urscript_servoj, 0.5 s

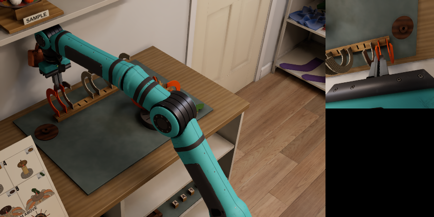R joints -18 32 55 0 94 9, 913 272 150, -2 0 -100, -15 99 0, 3. Base. Camera -365 741 1176, 60 -46 -65, -59 -81 3
servoj([-0.3080, 0.5502, 0.9637, 0.0034, 1.6389, 0.1611])
rq_move(247)
set_base([0.000, 0.000, 0.0000])

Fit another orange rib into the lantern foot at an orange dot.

servoj([-0.3064, 0.4621, 1.0661, -0.0029, 1.6178, -0.0876])
rq_move(255)
